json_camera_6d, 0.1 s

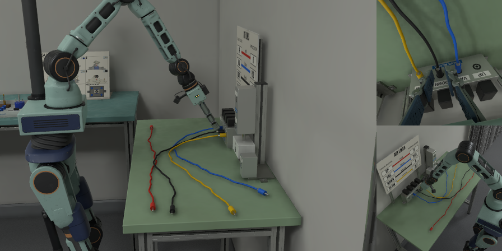R 108 -7 1843, 52 80 30, -11 -29 95, 28. Base. Camera 1469, -1 -96 -29
{"arm": {"position": [0.108, -0.007, 1.843], "rotation": [-0.851, 0.522, 0.063, -0.105, -0.285, 0.953], "gripper": 0.028}, "base": [0.000, 0.000, 0.000]}

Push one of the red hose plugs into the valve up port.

{"arm": {"position": [0.078, -0.033, 1.844], "rotation": [-0.831, 0.554, -0.044, -0.234, -0.278, 0.932], "gripper": 0.028}, "base": [0.000, 0.000, 0.000]}
